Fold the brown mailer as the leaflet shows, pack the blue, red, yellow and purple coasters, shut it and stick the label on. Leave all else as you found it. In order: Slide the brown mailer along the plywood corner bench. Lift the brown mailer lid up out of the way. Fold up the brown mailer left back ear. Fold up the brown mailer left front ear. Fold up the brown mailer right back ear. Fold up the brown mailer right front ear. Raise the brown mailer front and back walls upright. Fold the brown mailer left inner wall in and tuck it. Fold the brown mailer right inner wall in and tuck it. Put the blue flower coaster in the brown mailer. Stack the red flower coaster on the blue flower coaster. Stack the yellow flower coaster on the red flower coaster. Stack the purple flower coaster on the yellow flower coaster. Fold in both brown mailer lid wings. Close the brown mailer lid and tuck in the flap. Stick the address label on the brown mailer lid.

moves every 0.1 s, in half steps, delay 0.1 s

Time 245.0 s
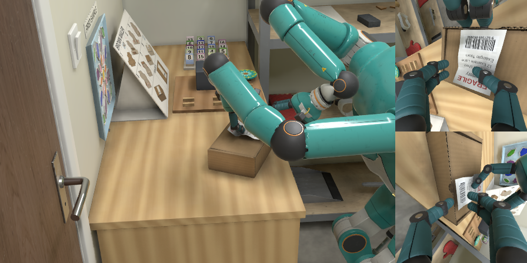C529 R546675575429564530441423525025t500478645i512520647m488520647e551601611 L525675586532587537473546415044t500530645i512470646m488469647e546647507

hold
hold
Lt500520501
R494502499
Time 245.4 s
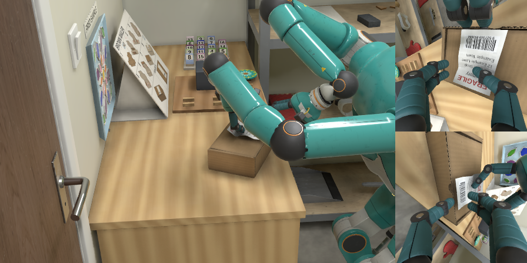C529 R546675575429564530441423525024t500479646i512520647m488520647e550601611 L525675586532587537473546415044t500530645i512470646m488469647e546647507

R493502500
hold
hold
hold
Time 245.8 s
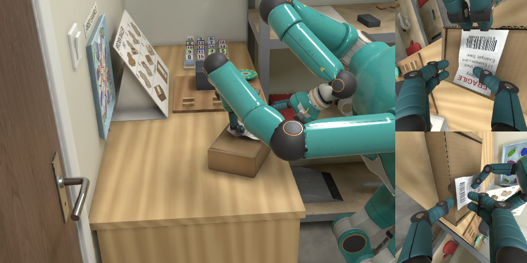C529 R545675575429564530441423525024t500479646i512520647m488520647e550601612 L525675587532587538473546415044t500531645i512470646m488469647e546647507

hold
R506486544492506483500t500493500i500507500m500508500e494484568
R512472589485510467500t500496500i500504500m500504500e492476644 Lt500519502
R508466607483510461500t500489500i500511500m500512500
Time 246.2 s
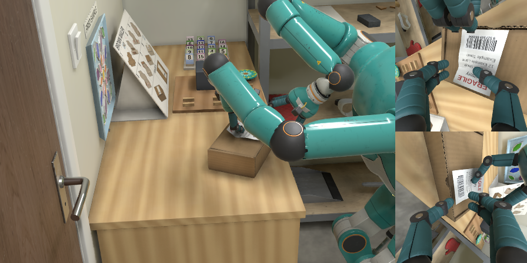C529 R547672584439574528433433532032t500475646i512524647m488524647e549598627 L525675586532587538473546416044t500531645i512470646m488469647e546647507

R503464606484508462500t500497500i500503500m500503500 Lt500519502
R493460603485502464500t500490500i500510500m500510500 L496518498
R486458601486496465500t500497500i500503500m500503500 L496514498
R474456598489488468500t500490500i500511500m500511500 L498508501t500518502
